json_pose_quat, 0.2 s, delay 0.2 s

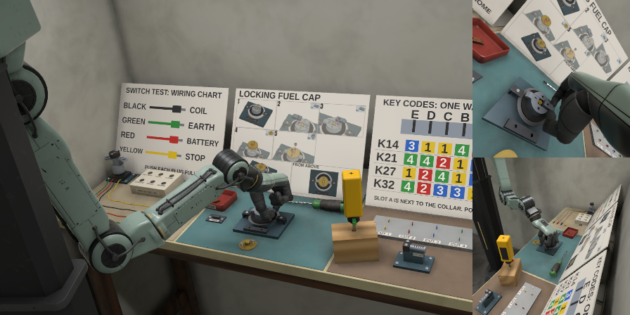R 478 -388 34, 0 -17 -98, 92 -39 7, 2, tips 22 40 129, 24 69 131, 8 53 82, -13 50 73. Camera -899 -640 949, 86 21 -46, 15 -98 -16
{"arm": {"position": [0.478, -0.388, 0.034], "rotation": [0.074, 0.832, 0.548, -0.047], "gripper": 0.002, "thumb": [0.022, 0.040, 0.129], "index": [0.024, 0.069, 0.131], "middle": [0.008, 0.053, 0.082], "ring": [-0.013, 0.050, 0.073]}}

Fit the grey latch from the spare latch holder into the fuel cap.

{"arm": {"position": [0.477, -0.387, 0.032], "gripper": 0.000, "thumb": [0.023, 0.043, 0.128], "index": [0.025, 0.066, 0.130]}}
